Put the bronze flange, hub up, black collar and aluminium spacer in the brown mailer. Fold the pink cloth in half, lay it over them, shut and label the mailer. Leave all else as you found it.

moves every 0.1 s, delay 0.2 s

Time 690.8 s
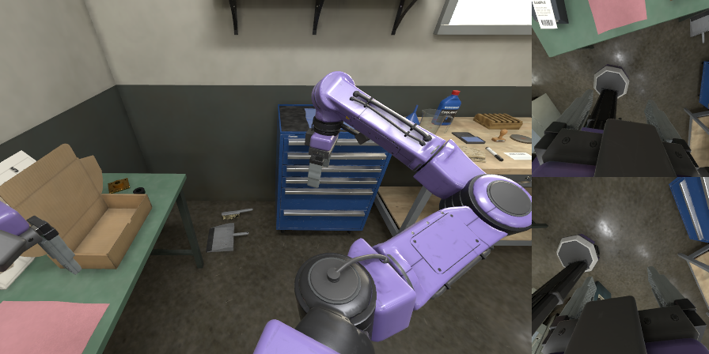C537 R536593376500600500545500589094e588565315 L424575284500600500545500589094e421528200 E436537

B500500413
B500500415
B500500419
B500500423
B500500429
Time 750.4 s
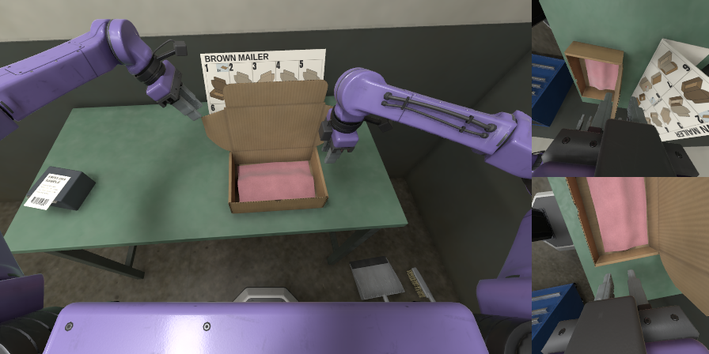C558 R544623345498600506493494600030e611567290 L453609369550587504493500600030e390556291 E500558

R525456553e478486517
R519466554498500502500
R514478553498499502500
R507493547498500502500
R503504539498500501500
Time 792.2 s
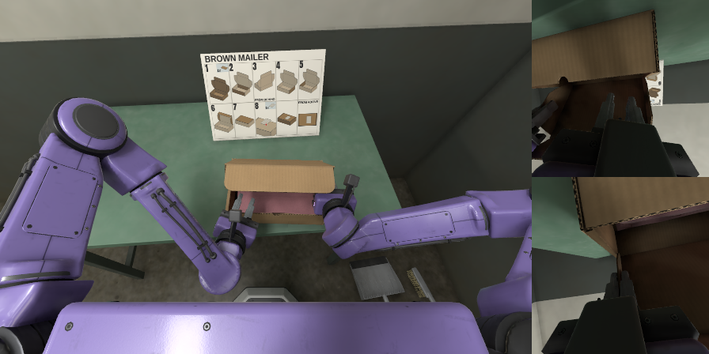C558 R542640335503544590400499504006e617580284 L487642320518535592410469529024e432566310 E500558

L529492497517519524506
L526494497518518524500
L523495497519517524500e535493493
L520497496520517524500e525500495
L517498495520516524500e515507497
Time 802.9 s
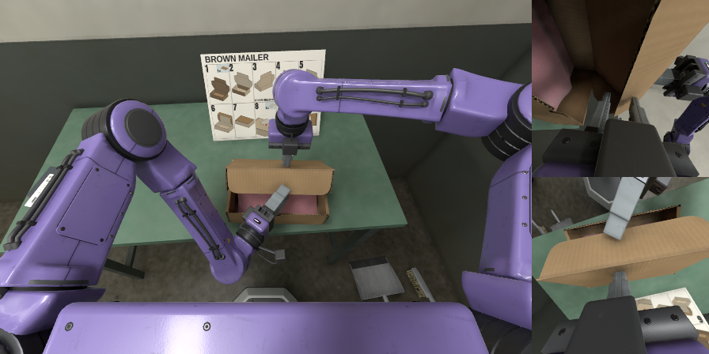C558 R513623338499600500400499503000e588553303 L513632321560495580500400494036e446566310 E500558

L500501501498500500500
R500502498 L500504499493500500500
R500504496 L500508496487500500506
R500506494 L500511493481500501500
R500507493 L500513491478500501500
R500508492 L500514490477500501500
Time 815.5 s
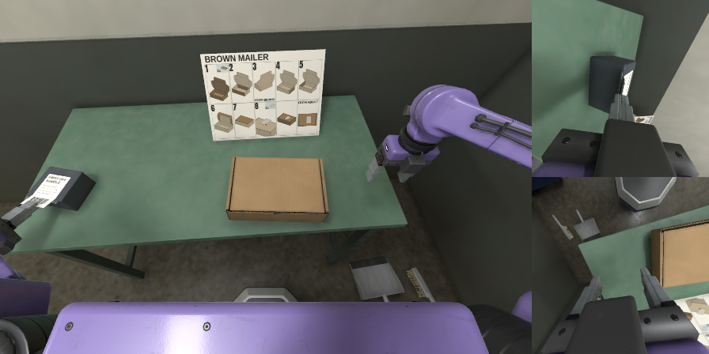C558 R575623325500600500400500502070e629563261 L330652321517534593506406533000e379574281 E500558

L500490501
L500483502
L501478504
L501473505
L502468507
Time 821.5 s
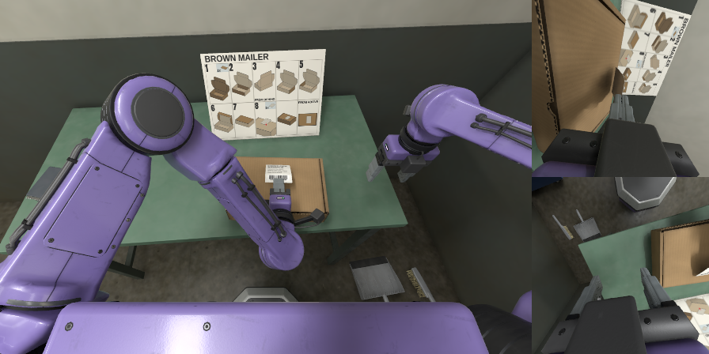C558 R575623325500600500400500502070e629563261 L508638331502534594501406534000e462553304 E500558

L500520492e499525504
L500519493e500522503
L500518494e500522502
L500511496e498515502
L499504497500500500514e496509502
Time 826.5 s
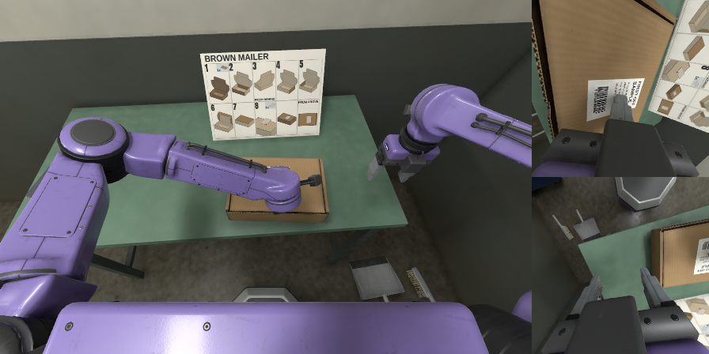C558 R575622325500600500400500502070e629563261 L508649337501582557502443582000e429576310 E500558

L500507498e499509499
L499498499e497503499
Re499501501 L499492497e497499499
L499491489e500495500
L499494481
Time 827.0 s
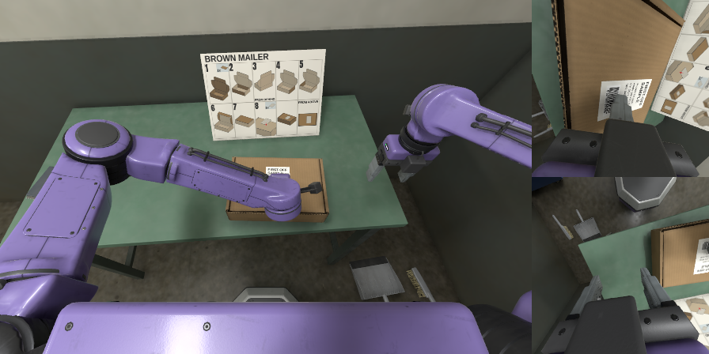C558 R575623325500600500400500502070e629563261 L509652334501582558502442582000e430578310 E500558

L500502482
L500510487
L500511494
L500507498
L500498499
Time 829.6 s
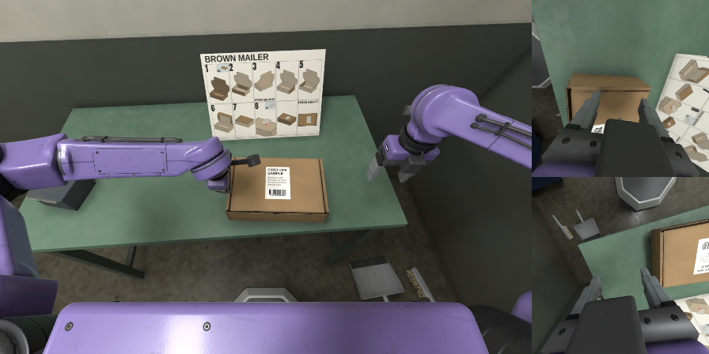C558 R575623325500600500400500502070e629563261 L469641337501593536502464593070e390570293 E500558

L454496510494500500500
L461496508
L474497506497500500500
hold
hold
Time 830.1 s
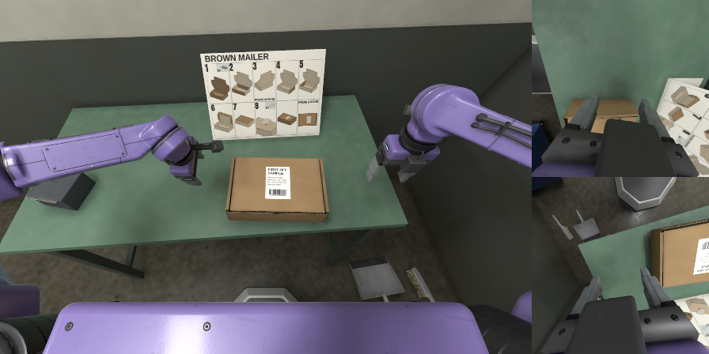C558 R575622325500600500400500502070e629563261 L449639342501596527502473596070e380569281 E500558

hold
hold
hold
hold
hold
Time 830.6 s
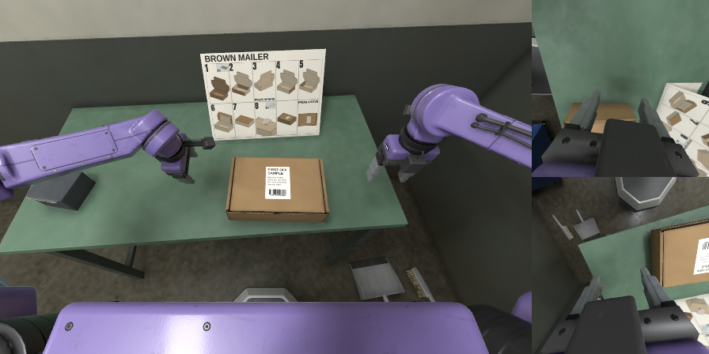C558 R575622325500600500400500502070e629563261 L445638342501597526502474597070e378569279 E500558

hold
hold
hold
hold
hold
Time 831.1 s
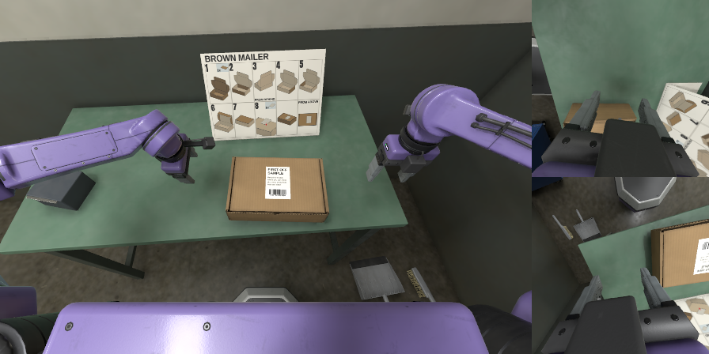C558 R575622325500600500400500502070e629563261 L445638342501597526502474597070e378569279 E500558

done
